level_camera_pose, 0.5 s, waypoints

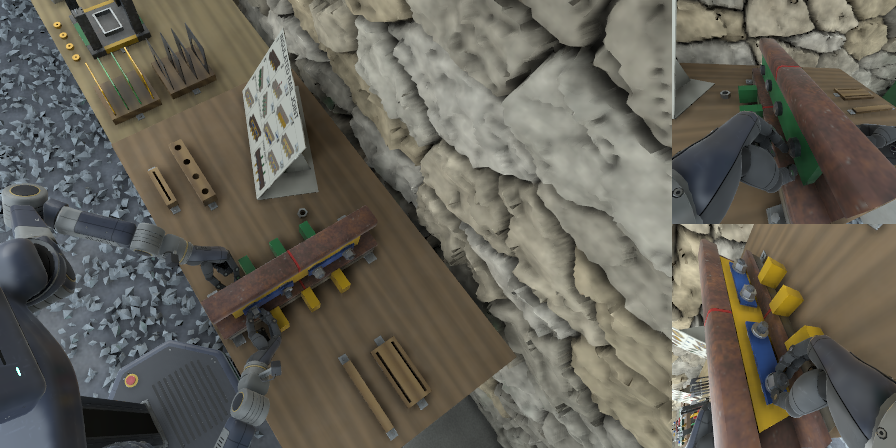R -131 1203 257, -47 8 88, 69 66 31, 21, tips 16 30 124, 24 67 125, 6 65 124, -10 40 64, -22 39 58. L -204 1197 341, 40 71 -59, -83 0 -56, 9, tips 15 -30 124, 15 -64 125, 6 -43 74, -10 -40 66, -21 -39 60. Base. Camera 1286, 6 91 40, 100 -7 0
R467801314453508588569566531021t500500500i500500500m500500500r500500500l500500500 L449799335540571441417500444009t500500500i500500500m500500500r500500500l500500500 B500500500

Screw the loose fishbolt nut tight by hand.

R468800314450511586548586517002t504540480i496475490m499483492r500500494l501501496 Ll500501499
